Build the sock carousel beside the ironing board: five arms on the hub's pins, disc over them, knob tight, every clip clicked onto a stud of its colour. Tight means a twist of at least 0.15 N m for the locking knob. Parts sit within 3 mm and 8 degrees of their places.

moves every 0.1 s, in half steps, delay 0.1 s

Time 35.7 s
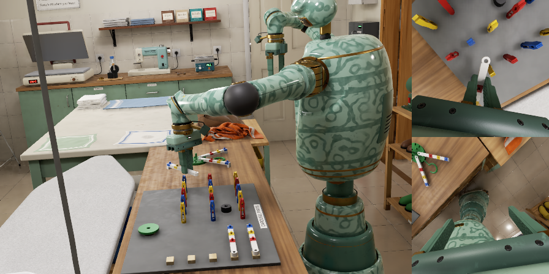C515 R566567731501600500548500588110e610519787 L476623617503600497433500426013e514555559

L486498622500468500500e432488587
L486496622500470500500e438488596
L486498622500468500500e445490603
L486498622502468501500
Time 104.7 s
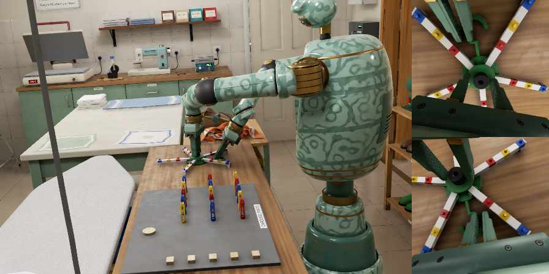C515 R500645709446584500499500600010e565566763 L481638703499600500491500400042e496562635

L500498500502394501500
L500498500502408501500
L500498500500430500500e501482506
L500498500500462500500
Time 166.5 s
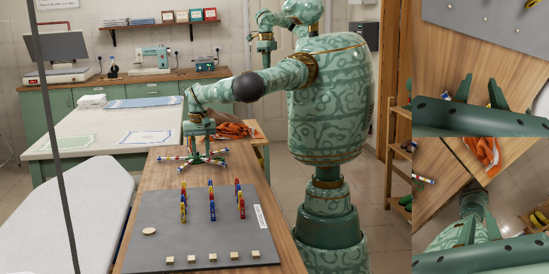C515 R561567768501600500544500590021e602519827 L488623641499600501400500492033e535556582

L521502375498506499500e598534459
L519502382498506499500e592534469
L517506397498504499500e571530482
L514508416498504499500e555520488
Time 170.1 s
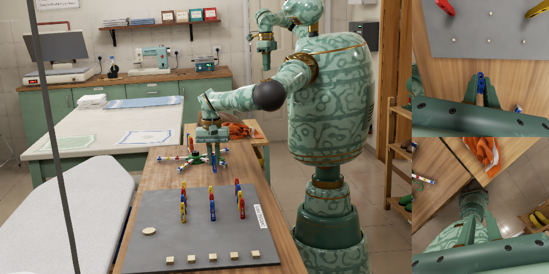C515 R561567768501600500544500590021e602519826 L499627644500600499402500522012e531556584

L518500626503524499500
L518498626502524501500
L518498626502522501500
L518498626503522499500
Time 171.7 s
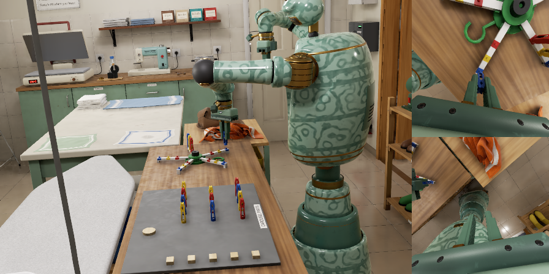C515 R561567768501600500544500590021e602519826 L511630725500600500427500568012e494550659

L502506497
L503512495
L500512496
L498510499500502500500
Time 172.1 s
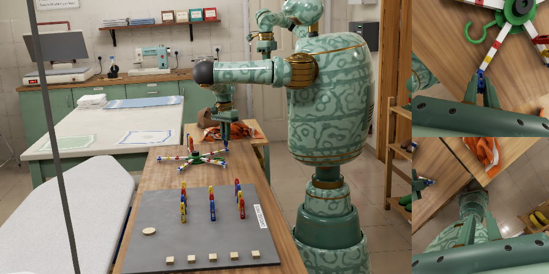C515 R561567768501600500544500590021e602519826 L512632724500600500427500568012e494551659

L500508500500514500500
L502508501500528500500
L501508498500536500500
L499508497500534500500
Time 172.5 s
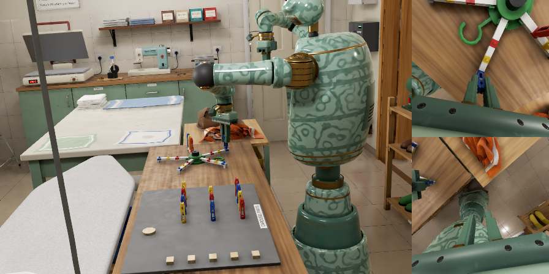C515 R561567768501600500544500590021e602519826 L512634724500600500440500580012e494554658

L500510500500520500500
L500512500
L500518500
L500522500
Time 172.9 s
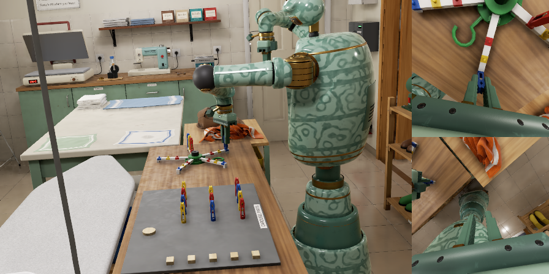C515 R561567768501600500544500590021e602519826 L512635724500600500448500585012e494555658

L500522500
L500520500500500500500
L500514500
L500504500
L500496500
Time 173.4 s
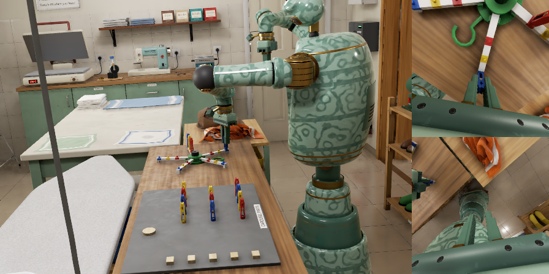C515 R561567768501600500544500590021e602519826 L512635724500600500448500585012e494555658

L500490500
hold
hold
hold
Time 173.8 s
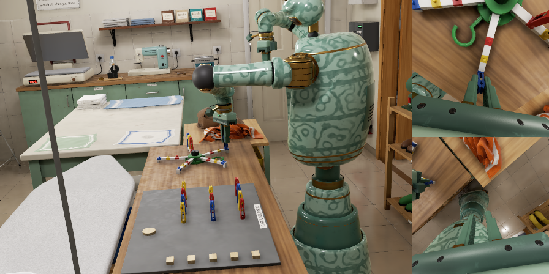C515 R561567768501600500544500590021e602519826 L512634724501600500448500585012e494554658

hold
L500502500
L501504498
hold
L500500500
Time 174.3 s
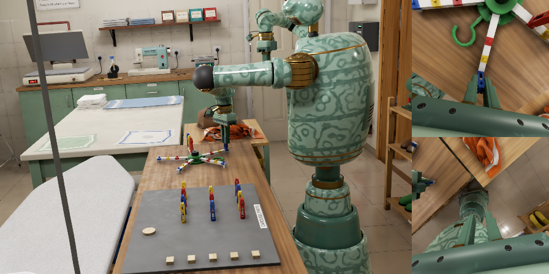C515 R561567768501600500544500590021e602519826 L512634724500600500448500585012e494555658

hold
hold
L501498498500500500521
hold
hold
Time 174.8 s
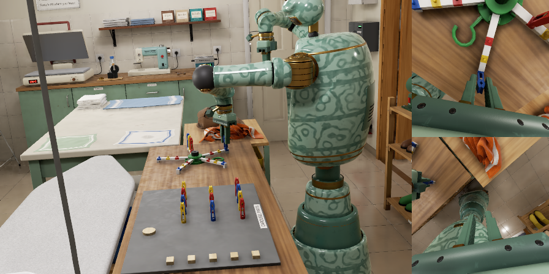C515 R561567768501600500544500590021e602519826 L512634724500600500448500585033e494555658

hold
L500498500
L500490500
L500478500
L503456499
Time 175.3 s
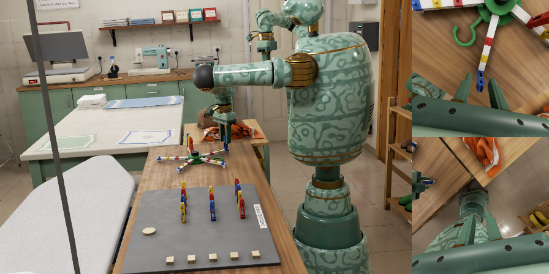C515 R560567768501600500544500590021e602519826 L511632724500600500448500585033e494553658

L500436496
L494422480500496500500
L486418455500488500500
L476438423500480500500
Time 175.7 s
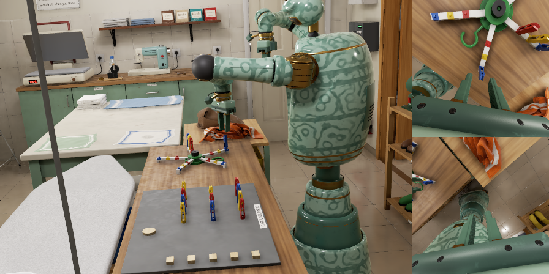C515 R561567768501600500544500590021e602519826 L510616720499600501444499583033e495542650

L468464396498474499500
L462482382498472499500
L461492380498472499500
L461498380498470499500
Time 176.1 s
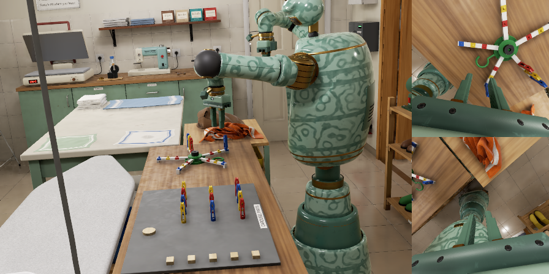C515 R560567768501600500544500590021e602519827 L502611696500600501429499570033e500540624

L463500381498470499500
L463500381498470499500
L461502380498470499500
L461502380497472501500
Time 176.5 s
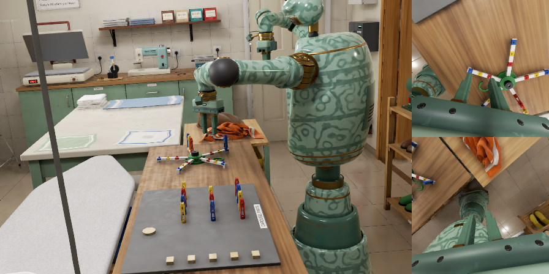C515 R561567768501600500544500590021e602519827 L494611670500600501415499553033e513546600

L462502378497472501500
L462502378498470499500
L463502381498470499500
L462502378497470501500
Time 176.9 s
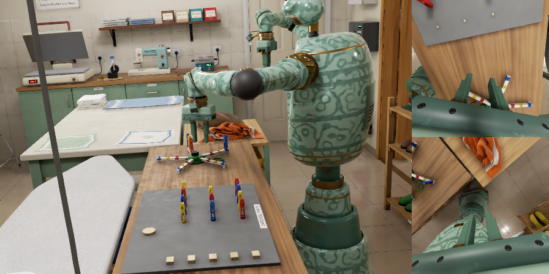C515 R561567768501600500544500590021e602519826 L485611645500600501406500533033e529553586

L463504381497470501500
L463510381498470499500
L465516382498472499500
L466528390497474501500e524516489
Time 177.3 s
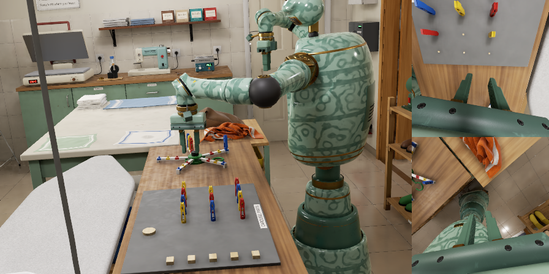C515 R561567768501600500544500590021e602519826 L477612620500600501401500512033e538557580

L470540402497476501500e515514495
L480548432497482501500
L488550456497490501500
L495540478497496501500
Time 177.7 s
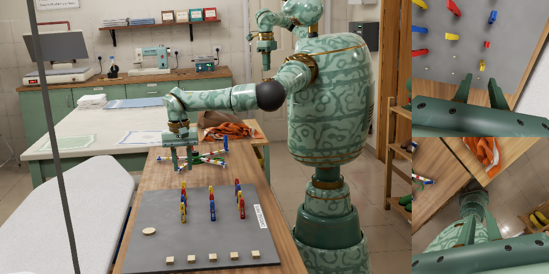C515 R561567768501600500544500590021e602519826 L472622604501600501400501499033e540558580

L498526492499498502500
L499514497
hold
hold
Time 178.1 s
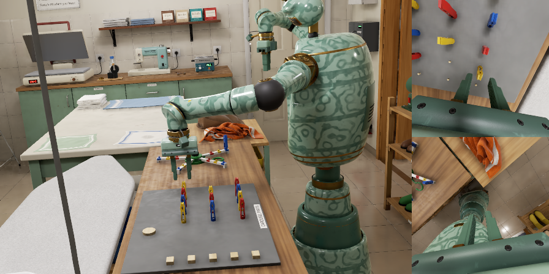C515 R561567768501600500544500590021e602519826 L471626603500600500400500498033e539558580

hold
L503510499
L503522499500498500500
L503536499
L502542501500498500500
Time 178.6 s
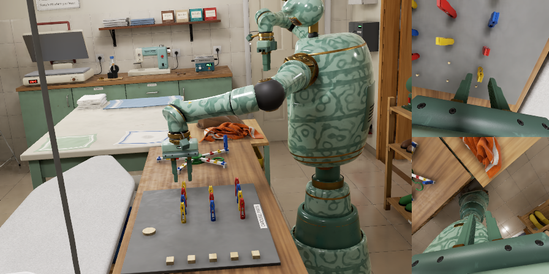C515 R561567768501600500544500590021e602519826 L472629603500600500400500497033e539558580

L500536500
L501524498
L503512499
hold
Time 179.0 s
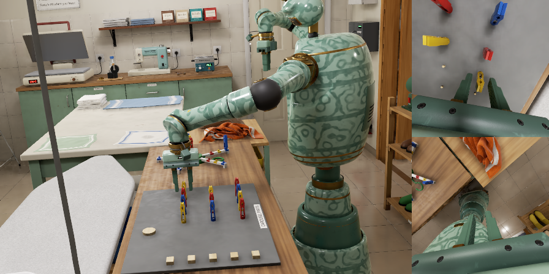C515 R560567768501600500544500590021e602519826 L472637603500600500400500497033e537558581

hold
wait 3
L501498503
hold
hold
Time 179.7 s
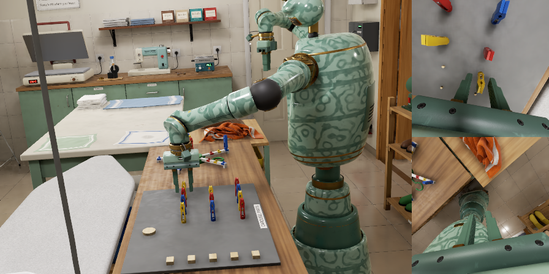C515 R561567768501600500544500590021e602519826 L472637604500600500400500497033e537558581

L500500500
hold
L500500500500500500467
hold
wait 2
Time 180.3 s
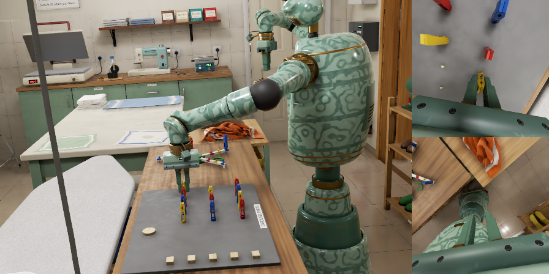C515 R561567768501600500544500590021e602519826 L472637604500600500400500497012e537558581

L501496498
L501488498
L502478504
L508468522500504500500
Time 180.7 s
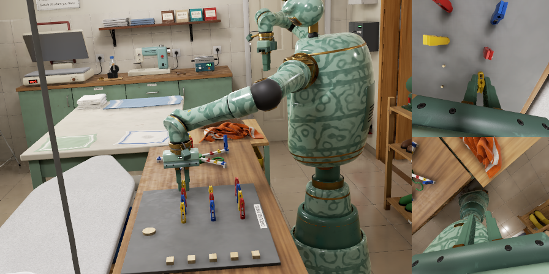C515 R561567768501600500544500590021e602519826 L472634604500600500400500497012e538558581

L514464545500508500500
L520470575498514499500
L526480600498520499500
L529488614500522500500
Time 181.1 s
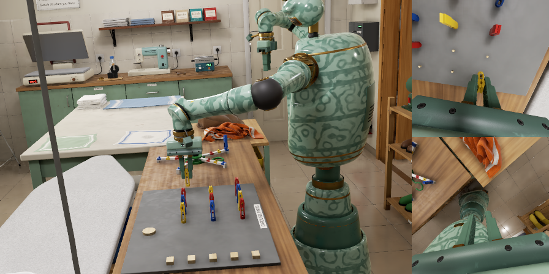C515 R561567768501600500544500590021e602519826 L476628619500600499400500507012e536557581

L533492619501522498500
L533496622501524498500e445482533
L533500622503524499500e436476544
L532500623502522501500
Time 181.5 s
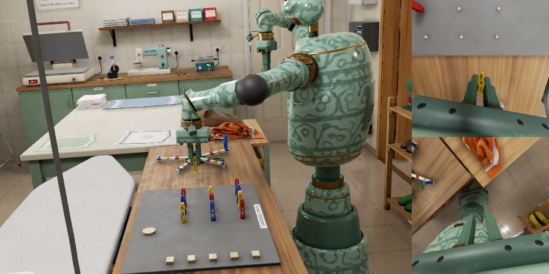C515 R561567768501600500544500590021e602519826 L483627645500600499403500524012e525553589

L532498621502522501500
L533500622501524498500
L535500623501524498500
L534498624502524501500
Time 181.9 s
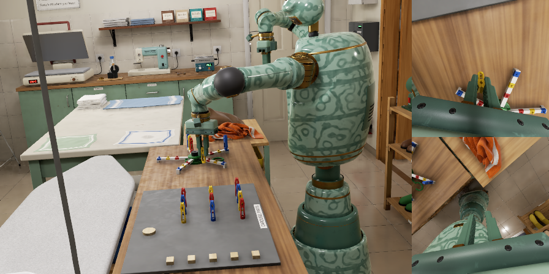C515 R560567768501600500544500590021e602519826 L491627671500600499409501541012e509550605

L532498623502524501500e440484607
L533500622503524499500e450486611
L533500619503522499500e460492613
L533502614503522499500
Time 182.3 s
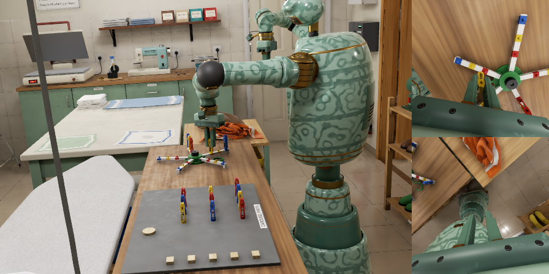C515 R560567768501600500544500590021e602519826 L498627698500600499417500556012e497547630

L529502607500520500500
L523504589500516500500
L519504570502512501500
L512508544503508499500
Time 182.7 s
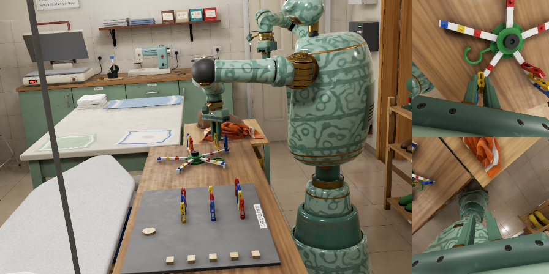C515 R561567768501600500544500590021e602519826 L503628717500600499425501566012e494548650

L505510522503504499500
L502506508502502501500
hold
hold
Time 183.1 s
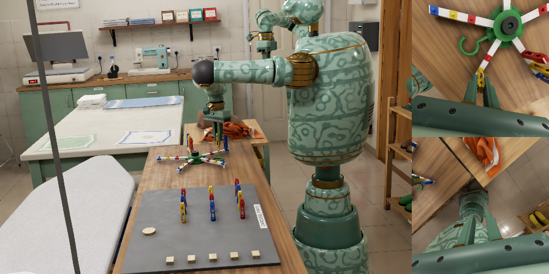C515 R560567768501600500544500590021e602519826 L504630720500600500427500568012e494549652

hold
L499506497
L499512497
L498514499
L498510499500502500500
